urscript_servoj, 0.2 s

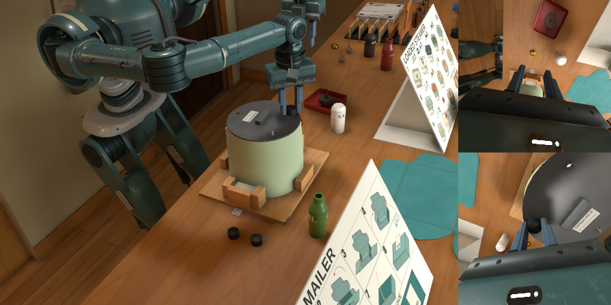R joints 95 7 -94 74 -84 89 116, 496 18 188, 0 0 -100, -76 -66 0, 26. L joints 113 58 -103 109 -76 93 -41, 426 267 255, 0 1 -100, 100 -1 0, 38. Torso joints 394. Base. Camera 883 -836 761, -45 66 -60, 86 50 -10
servoj([1.6560, 0.1288, -1.6323, 1.2942, -1.4747, 1.5458, 2.0174]) # right
rq_move(194) # right
servoj([1.9769, 1.0093, -1.7973, 1.8937, -1.3318, 1.6256, -0.7119]) # left
rq_move(166) # left
set_torso([0.394])
set_base([0.000, 0.000, 0.0000])

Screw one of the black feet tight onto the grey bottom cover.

servoj([1.6553, 0.1288, -1.6314, 1.2943, -1.4757, 1.5465, 1.9973]) # right
rq_move(254) # right
set_base([0.000, 0.000, 0.0001])
